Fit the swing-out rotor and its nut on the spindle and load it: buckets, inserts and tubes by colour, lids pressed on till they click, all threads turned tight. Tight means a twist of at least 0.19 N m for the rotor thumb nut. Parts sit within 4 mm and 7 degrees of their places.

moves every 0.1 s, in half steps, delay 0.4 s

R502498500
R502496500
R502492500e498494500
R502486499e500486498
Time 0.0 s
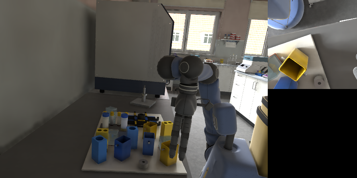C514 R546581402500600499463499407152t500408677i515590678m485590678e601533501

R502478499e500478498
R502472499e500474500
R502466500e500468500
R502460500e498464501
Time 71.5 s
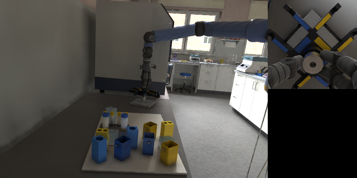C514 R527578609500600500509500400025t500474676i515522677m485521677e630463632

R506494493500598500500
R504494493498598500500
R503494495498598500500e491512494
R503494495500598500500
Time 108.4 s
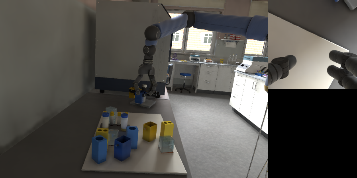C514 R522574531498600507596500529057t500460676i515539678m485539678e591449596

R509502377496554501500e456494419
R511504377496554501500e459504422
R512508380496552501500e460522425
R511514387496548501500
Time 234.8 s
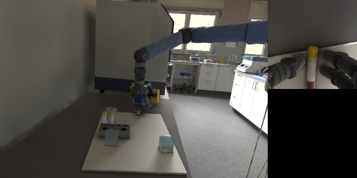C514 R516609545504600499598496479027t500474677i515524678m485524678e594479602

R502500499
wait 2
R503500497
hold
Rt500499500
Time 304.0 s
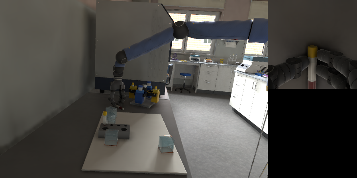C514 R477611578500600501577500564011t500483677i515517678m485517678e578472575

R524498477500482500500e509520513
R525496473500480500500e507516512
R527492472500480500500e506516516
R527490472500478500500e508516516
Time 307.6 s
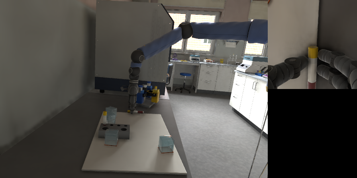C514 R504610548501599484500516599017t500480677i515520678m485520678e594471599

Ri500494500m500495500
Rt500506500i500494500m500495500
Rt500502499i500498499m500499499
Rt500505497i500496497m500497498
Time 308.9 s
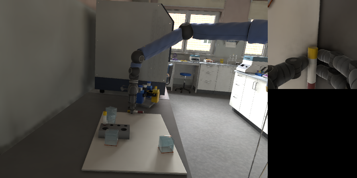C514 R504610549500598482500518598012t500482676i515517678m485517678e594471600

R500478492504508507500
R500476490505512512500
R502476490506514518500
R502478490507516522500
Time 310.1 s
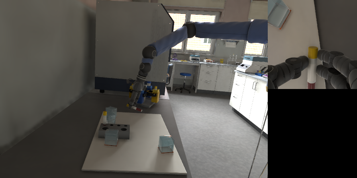C514 R502600544470595497519509598012t500483676i515517678m485517678e603468609

R499482485516518527500
R499486485518516527500
R501488486518512527500
R501488488516510528500
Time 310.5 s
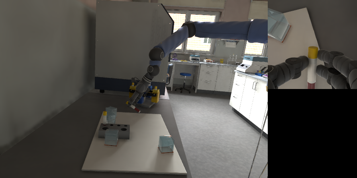C514 R501596541449585515534504594012t500483676i515517678m485517678e599467605

R502488490516506528500
R504492493516504528500
R503494495514502528500
R503496497514502528500
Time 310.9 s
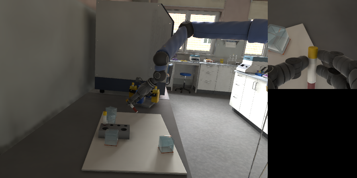C514 R500593539436571530543501590012t500483676i515517678m485517678e593470598

R505500497516500528500
R505500495515500530500
R507502498515502530500
R507506498513502530500
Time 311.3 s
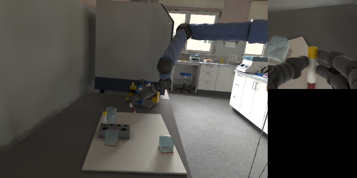C514 R500591538425555537545501589012t500483676i515517678m485517678e589474593

R505508497514500528500
R503506497516500528500
R505506495514500526500
R505506495511500523500
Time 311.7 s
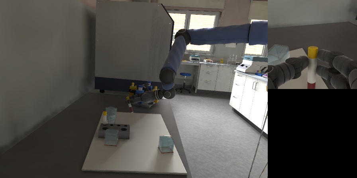C514 R500591538415532543546501589012t500483676i515517678m485517678e588490590

R503502497509500521500
R502502499508500516500
R502500499
hold
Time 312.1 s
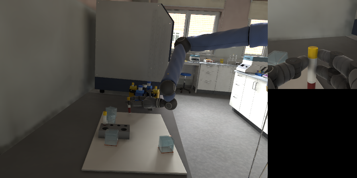C514 R500592538411511545545501589012t500483676i515517678m485517678e587499586

hold
R505498497
hold
R503498497
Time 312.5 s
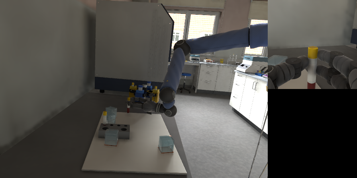C514 R500593538411500545545501589012t500483676i515517678m485517678e586502583

R503498497
hold
hold
hold
R503498497500500502500
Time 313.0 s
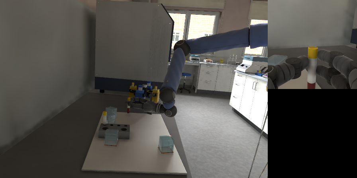C514 R501593538411500545545501589012t500483676i515517678m485517678e586502583

R503500497
R502504499
R502504499
R503502497
R503502497
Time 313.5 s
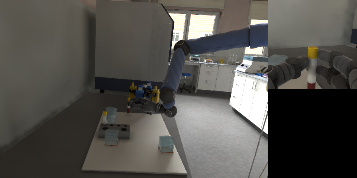C514 R501594538411500545545502589012t500483676i515517678m485517678e586503583

R502502499
R502504499
R502496499
hold
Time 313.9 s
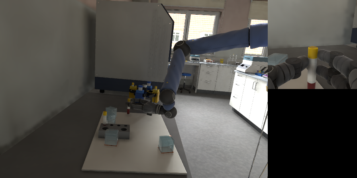C514 R501595538411500545545502589012t500483676i515517678m485517678e586504582

hold
R503496497
hold
hold
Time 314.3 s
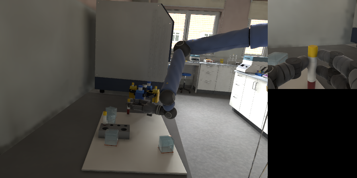C514 R501595538411500545545502589012t500483676i515517678m485517678e586503582

Rt500504499i500497499m500497499
Rt500501500i500499500m500499500
Rt500498500i500502500m500502500
Rt500497500i500503500m500503500
Rt500496500i500504500m500504500
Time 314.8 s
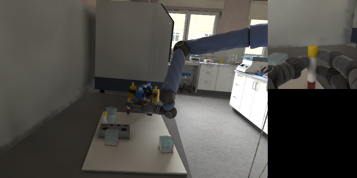C514 R501595538411500545545502589012t500483676i515517678m485517678e586504582

Rt500492500i500508500m500508500
Rt500492500i500508500m500508500
hold
hold
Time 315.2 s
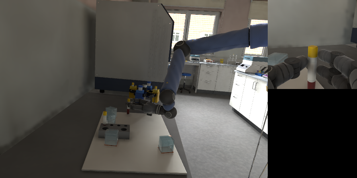C514 R501595538411500545545502589018t500479677i515520678m485520678e586504582

hold
R505494497
R510490494499500496500
R514486493495500488500
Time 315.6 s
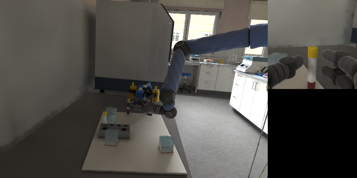C514 R501595538411500545545502589033t500472677i515527678m485527678e586504582

R514482493491500479500
R512476493487500470500
R510470492483500461500
R508468494478500456500
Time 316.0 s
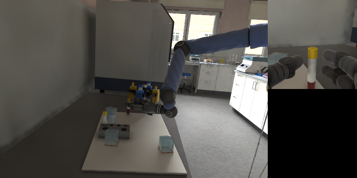C514 R502594537411504545545502589033t500471677i515528678m485527678e588503585

R506466493475498451500
R502462492473500448500
R496458493473504448500
R491462496473512448500
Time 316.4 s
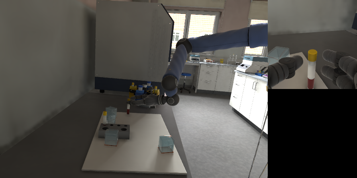C514 R504590537416533543546501589033t500471677i515528678m485527678e594497596

R487464501473518448500e486454488
R487470501471526450500e475438477
R485472503466536453500
R481472504462544454500
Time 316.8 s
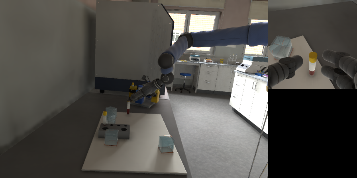C514 R504585536433565536548501588033t500471677i515528678m485527678e596488601

R482480508459546457500
R482484508461548466500t500505500i500494500m500496501
R486490507467548476500
R491492504475546484500m500495500
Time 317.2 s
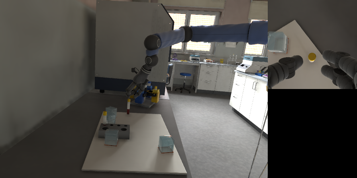C514 R502580537468591528566501575034t500471677i515528678m485527678e592477597

R495494503481540491500t500503499i500498499m500497499
R498496501489534495500t500501500
R501498502494530499500m500499500
R500496498498522500500
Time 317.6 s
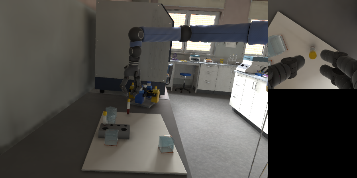C514 R499578538498600506590500544025t500476677i515522678m485524679e589476592

hold
Ri500500501
hold
hold
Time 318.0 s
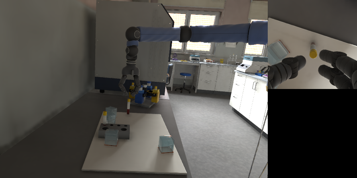C514 R498578539501600500597499523022t500477677i515522677m485522678e589477593

hold
hold
R500494498
hold
R500496498
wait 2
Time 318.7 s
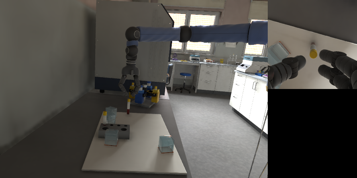C514 R498578539501600500598499522022t500477677i515522678m485522678e589477593

Re490392483
Re482336463
hold
R506494508500502500500
R506514508500510502500
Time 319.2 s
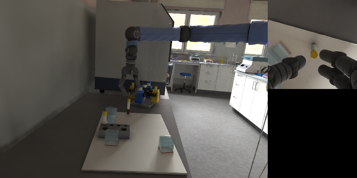C514 R498578539501600500598499522022t500477677i515522678m485522678e589477592

R508538510500518502500
R504548507500514500500
R502544499500506500500t500504500i500496500m500497500
R501526494t500505500i500494500m500495500
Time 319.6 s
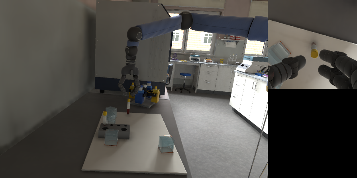C514 R497577538500600500598500521022t500477677i515522678m485522678e587456589

R503506497t500505500i500494500m500495500
R505498497t500505500i500494500m500495500
R504498499t500505500i500494500m500495500
Rt500505500i500494500m500495500
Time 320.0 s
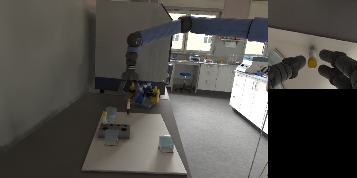C514 R498587540500600500599500513021t500478677i515521678m485521678e587461589

Rt500500499i500494500m500499500
Rt500502499i500498499m500498499
Rt500505498i500498498m500495498
Rt500506498
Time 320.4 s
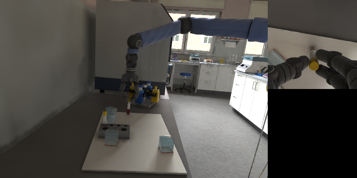C514 R498588540500600500599500513008t500484677i515514679m485516678e587462589

Rt500505499m500496499
Rt500504499
R504498499m500495498
hold
